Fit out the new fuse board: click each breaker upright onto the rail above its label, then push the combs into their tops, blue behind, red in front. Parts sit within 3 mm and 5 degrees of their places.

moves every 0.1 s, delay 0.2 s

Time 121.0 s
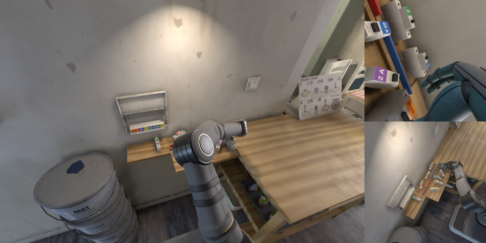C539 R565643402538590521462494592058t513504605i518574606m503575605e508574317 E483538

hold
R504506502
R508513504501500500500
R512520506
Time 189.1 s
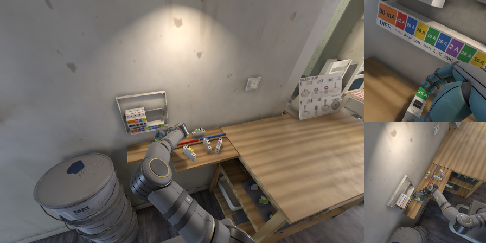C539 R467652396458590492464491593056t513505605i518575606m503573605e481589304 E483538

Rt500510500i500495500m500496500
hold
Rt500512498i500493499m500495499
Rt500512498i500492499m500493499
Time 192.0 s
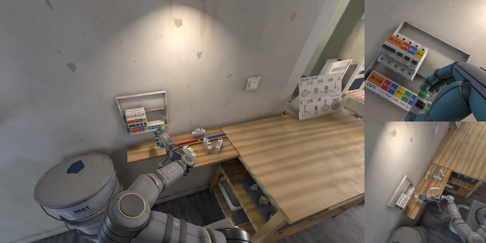C539 R470626381442547566488415551040t514514605i518567605m503567605e471588280 E483538

R498473491527499506500
R495476493526498507500
R492481496526497507500
R490485499526496507500
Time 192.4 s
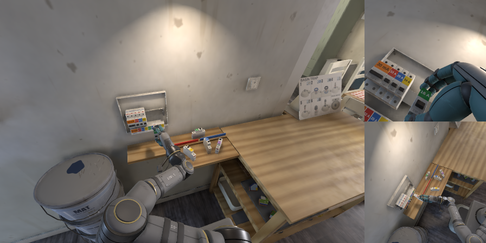C539 R469617379439523576494403524040t514514605i518567605m503567605e469592279 E483538

R490491504526495507500
R490495507524495507500
R494498507518496506500
hold
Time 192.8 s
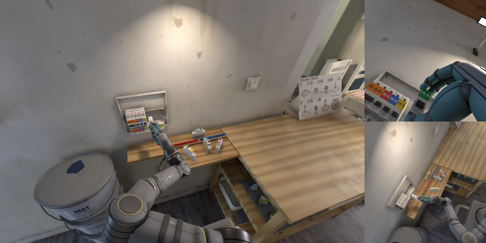C539 R465613379434498575500400498040t514514605i518567605m503567605e469599286 E483538

R500500502
hold
hold
hold
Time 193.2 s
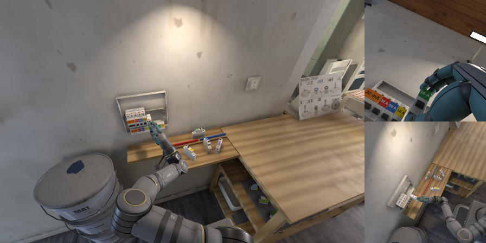C539 R465613380433492574503400491040t514514605i518567605m503567605e469602290 E483538

R496500512500501499500
R492500524500502498500e502509510
R489500534
R488500536
R489500532
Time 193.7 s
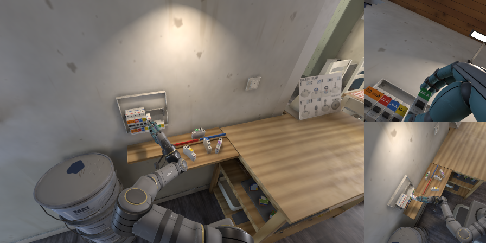C539 R463613384434492575502400491040t514514605i518567605m503567605e469604292 E483538

R490500527
R491499522501501498500
R492499517501500497500
R493499514501500494500
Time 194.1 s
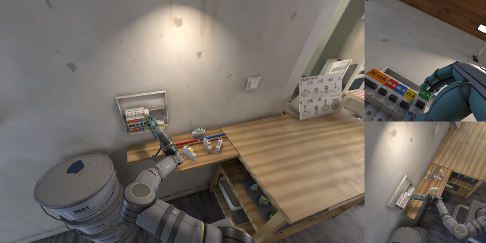C539 R459613394435493575501400491040t514514605i518567605m503567605e471607298 E483538

R493500513500500491500
R493499513500500492500
R492500514500500494500
R492501514502500497500
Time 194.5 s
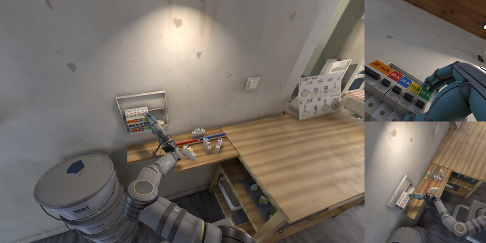C538 R458613398434497575494401490040t516513605i518566605m503566604e471608300 E483538

R492502512504500500500
R494502509503500503500
R496502505500500505500
R499501500498500507500
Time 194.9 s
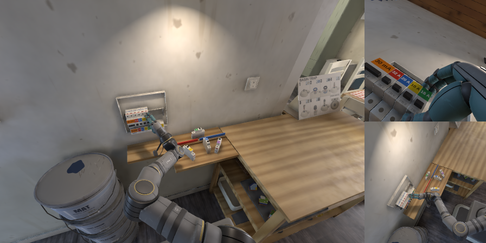C538 R458613399434497575491401488040t517513604i518566605m503565604e471608302 E483538

R501501496497500508500
R501500495498500507500
R502500496
hold
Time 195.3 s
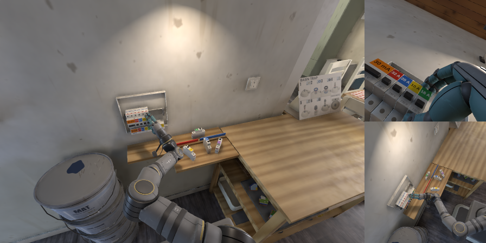C539 R459613396435494576499400491040t514514604i518567605m503567605e472607299 E483538

Rt502513498m500493499
R501499498500499501500
hold
hold
R501500498t502510499i500494500m500495499
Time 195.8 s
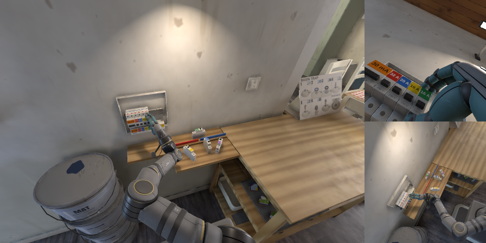C539 R459613396435493576501400491040t513514604i518567605m503567606e472606298 E483538

R501500499t501503500i500498500m500498500
R502500498t500499500i500501500m500501500
R503500496499500499500t500499500i500501500m500501500e497501494
R507498491494503496500t500499500i500502500m500502500
R513496487489506492500t500498500i500502500m500502500
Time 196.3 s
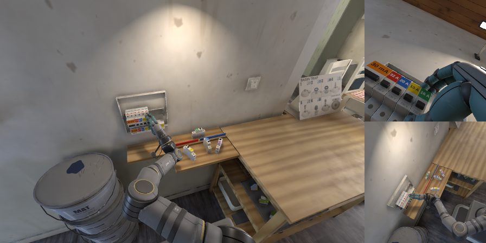C539 R459613395435493575500400492044t513512605i518569605m503568606e472606298 E483538

R521494484485508488500t500493500i500506500m500506500
R529494485482509486500t500492500
R537495488481510486500i500503500
R542497491481510486500
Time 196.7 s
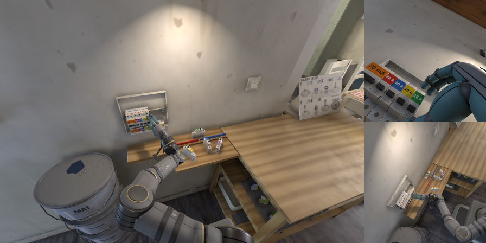C539 R464613392440510579490401505054t513507605i518574606m503573606e470601290 E483538

R546500494481511486500e501482483
R547503497482511486500m501500500
R547507500482511486500
R547510502482511486500
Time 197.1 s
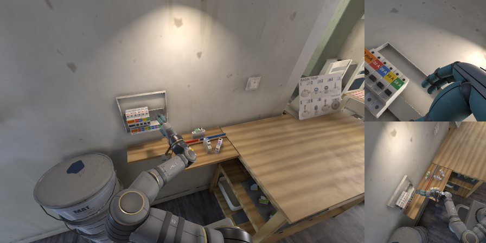C539 R479613389454537581475407529058t513504605i518574605m503575606e470594284 E483538

R547513504481511485500
R547515506481511485500e504495508
R546517507482511485500e503499510
R544518508482511485500e503501512
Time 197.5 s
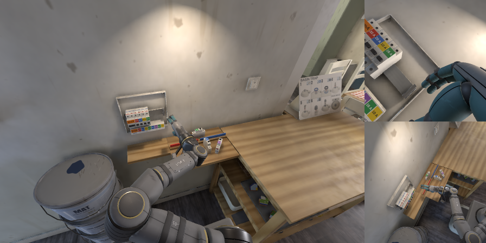C539 R492617390468556577467418547058t513504605i518574605m504575606e471591285 E483538

R542519509482512485500e504501513
R541520509482512485500e504501514
R540521509482512486500e504502515
R539521509482512486500
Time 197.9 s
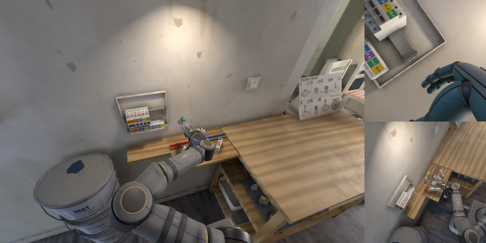C539 R507625393490575565462437567058t513504605i518574605m504575606e472591289 E483538

R537521509482512486500
R535520508482512486500
R533519508482512485500
R531518507482512485500e504505513
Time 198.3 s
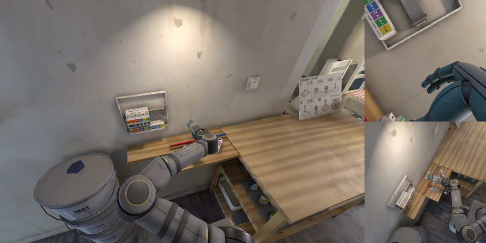C539 R519632395509586549463457582058t513504605i518574605m504575606e474592294 E483538

R527517507482512486500e504508514
R524517506482512486500
R520516506482512486500
R516515505483512486500
